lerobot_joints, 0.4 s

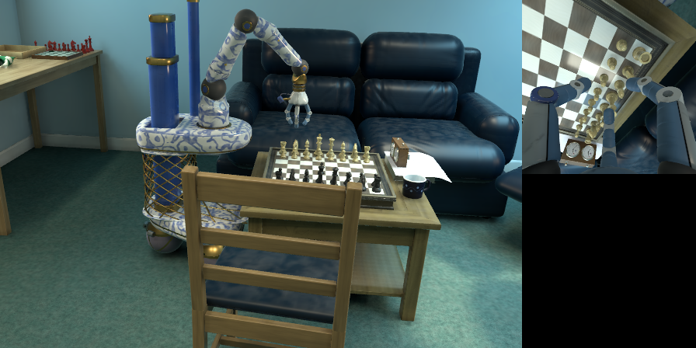R joints 36 25 52 120 -27 47 -54, 438 51 226, 0 0 -100, 6 100 0, 56, tips 0 -37 147, 31 18 147, -31 18 147. Torso joints 289. Base. Camera 471 -2176 839, -8 93 -36, 99 10 3
{"j1.pos": 36.0, "j2.pos": 25.1, "j3.pos": 51.7, "j4.pos": 120.1, "j5.pos": -27.3, "j6.pos": 46.8, "j7.pos": -54.5, "grip.pos": 39, "thumb_x.pos": 0.0, "thumb_y.pos": -36.5, "thumb_z.pos": 146.8, "index_x.pos": 30.7, "index_y.pos": 17.7, "index_z.pos": 147.0, "middle_x.pos": -31.0, "middle_y.pos": 17.8, "middle_z.pos": 146.9, "t1.pos": 288.8, "forward.pos": 0.0, "left.pos": 0.0, "turn_left.pos": 0.0}

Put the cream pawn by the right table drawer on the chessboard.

{"j1.pos": 43.7, "j2.pos": 17.2, "j3.pos": 57.7, "j4.pos": 123.6, "j5.pos": -19.2, "j6.pos": 48.9, "j7.pos": -61.0, "grip.pos": 50, "thumb_x.pos": 0.0, "thumb_y.pos": -43.7, "thumb_z.pos": 146.7, "index_x.pos": 37.8, "index_y.pos": 21.6, "index_z.pos": 146.9, "middle_x.pos": -37.9, "middle_y.pos": 21.6, "middle_z.pos": 146.8, "t1.pos": 288.8, "forward.pos": 0.2, "left.pos": 0.1, "turn_left.pos": 0.0}
